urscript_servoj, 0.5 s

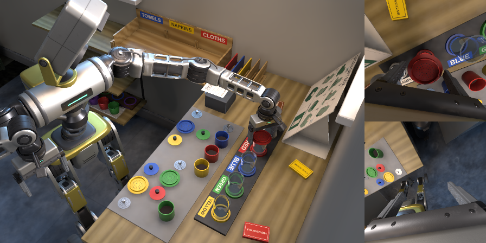R joints 118 64 -83 129 -59 106 -109, 287 -227 349, 0 0 -100, 0 -100 0, 110. L joints 71 52 -68 40 77 -85 -38, 513 534 104, 0 0 -100, -41 -91 0, 94. Torso joints 462. Base. Camera 994 -350 1209, -50 47 -73, 69 72 -2
servoj([2.0555, 1.1124, -1.4444, 2.2567, -1.0324, 1.8511, -1.9057]) # right
rq_move(0) # right
servoj([1.2402, 0.9110, -1.1868, 0.6993, 1.3505, -1.4916, -0.6617]) # left
rq_move(38) # left
set_torso([0.462])
set_base([0.000, 0.000, 0.0000])

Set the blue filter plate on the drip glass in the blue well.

servoj([1.2588, 0.9599, -1.1757, 0.7937, 1.3486, -1.5420, -0.6186]) # left
rq_move(31) # left
set_base([0.000, 0.000, 0.0001])
